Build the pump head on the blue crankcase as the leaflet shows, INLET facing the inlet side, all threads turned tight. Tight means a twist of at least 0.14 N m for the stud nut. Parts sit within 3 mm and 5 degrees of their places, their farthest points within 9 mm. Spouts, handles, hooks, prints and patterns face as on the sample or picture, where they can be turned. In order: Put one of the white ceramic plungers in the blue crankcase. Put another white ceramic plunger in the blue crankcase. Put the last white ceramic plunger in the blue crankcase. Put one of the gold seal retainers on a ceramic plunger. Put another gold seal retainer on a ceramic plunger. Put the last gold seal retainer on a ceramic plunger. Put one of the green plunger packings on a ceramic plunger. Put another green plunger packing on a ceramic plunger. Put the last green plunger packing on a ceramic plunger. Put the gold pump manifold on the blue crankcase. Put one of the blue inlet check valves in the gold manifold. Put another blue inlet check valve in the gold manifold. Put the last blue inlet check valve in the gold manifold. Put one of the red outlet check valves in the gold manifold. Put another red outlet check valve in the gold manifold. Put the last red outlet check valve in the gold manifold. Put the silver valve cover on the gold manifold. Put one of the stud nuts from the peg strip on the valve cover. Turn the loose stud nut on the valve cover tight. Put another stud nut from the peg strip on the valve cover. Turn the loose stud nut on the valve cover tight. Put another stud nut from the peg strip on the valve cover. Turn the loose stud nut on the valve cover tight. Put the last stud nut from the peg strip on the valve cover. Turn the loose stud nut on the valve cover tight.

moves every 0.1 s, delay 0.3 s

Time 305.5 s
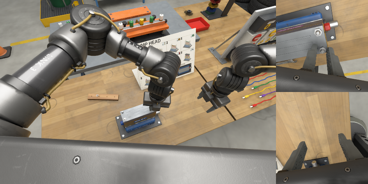C560 R580646313500600500535500406068e632547298 L518648307500600500600500501021e467554327 E503560

L500499500500436500500e500499500
L499500499500436500500e500499500
L500501499500436500500e499502500
L500500500500437500500e500498500
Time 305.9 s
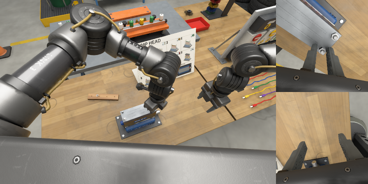C560 R581645313500600500535500406068e632547298 L518647307500600500562500579021e467554327 E503560

L500500500500445500500
L500499500500456500479e500501500
L500500500500473500500
L499500500500489500500
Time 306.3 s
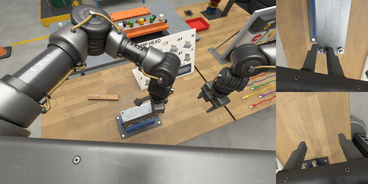C560 R581646313500600500535500406068e632547298 L518648307500600500479500598021e467555326 E503560

L500500500
hold
hold
hold
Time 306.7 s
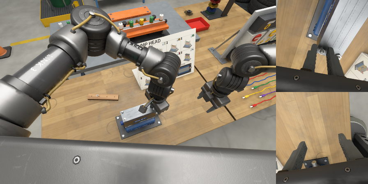C560 R580646313500600500535500406068e632547298 L518648307500600500449500586021e467555326 E503560

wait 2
L500499500500523500500
L500500500500546500500
L500500500500558500500
L500499500500559500500e504485499
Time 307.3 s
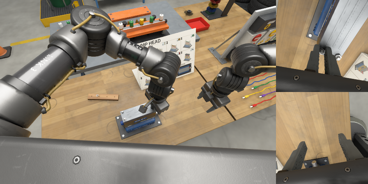C560 R581646313500600500535500406068e632547298 L518648307500600500449500586012e467555327 E503560

L500499499500560500500
L500499499500560500500
L500500499500559500500
Re501500500 L500500498500560500500e503495499
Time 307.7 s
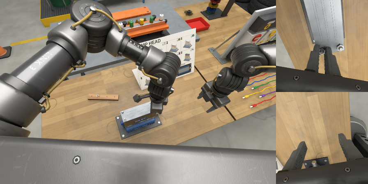C560 R581646313500600500535500406068e632547298 L518648307500600500518500598012e468551326 E503560

L499500498500560500500
L499500498500559500500e500502501
L499499498500559500500e499502501
L499499498500560500500e498504501
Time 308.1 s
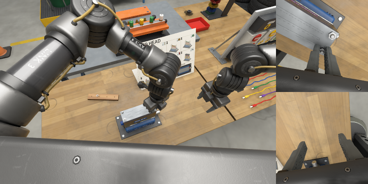C560 R580646313500600500535500406068e632547298 L518648308500600500585500552012e470546326 E503560

L498499498500560500500
L498499498500560501500
L498499498500559501500e501500500
L497499498500559501500e497507502
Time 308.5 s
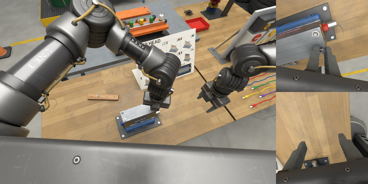C560 R580646313499600500535500406068e632547297 L518648307500600501596500472012e470547325 E503560

L497500498500559501500
L497500498500557501500
L497499499500550501500e498505501
L497499499500542501500
